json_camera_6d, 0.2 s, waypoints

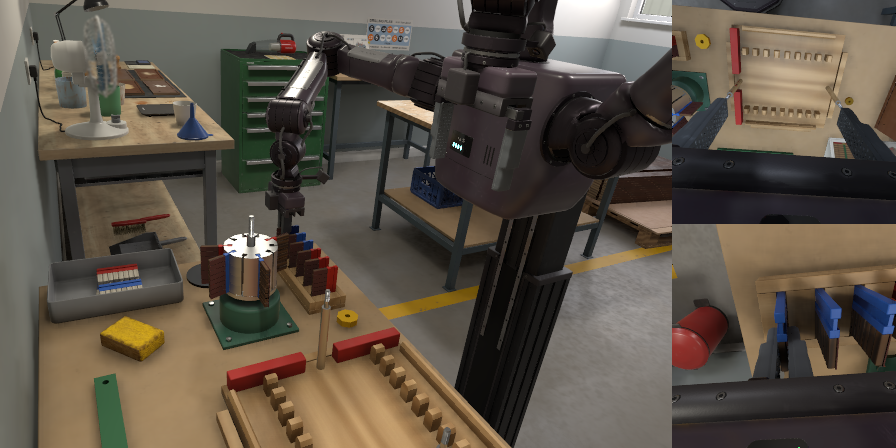R -123 28 1187, -9 90 43, 46 42 -78, 7. L 165 -76 629, -9 90 43, 46 42 -79, 110. Base. Camera 609, 9 -90 -43
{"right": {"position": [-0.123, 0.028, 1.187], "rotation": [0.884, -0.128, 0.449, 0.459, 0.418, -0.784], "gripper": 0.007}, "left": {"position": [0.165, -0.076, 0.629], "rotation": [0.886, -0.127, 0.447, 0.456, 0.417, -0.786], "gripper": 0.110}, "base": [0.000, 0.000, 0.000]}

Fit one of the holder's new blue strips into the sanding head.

{"right": {"position": [-0.122, 0.019, 1.182], "rotation": [0.884, -0.128, 0.449, 0.458, 0.418, -0.784], "gripper": 0.000}, "left": {"position": [0.165, -0.076, 0.629], "rotation": [0.886, -0.127, 0.447, 0.456, 0.417, -0.786], "gripper": 0.110}, "base": [0.000, 0.000, 0.000]}
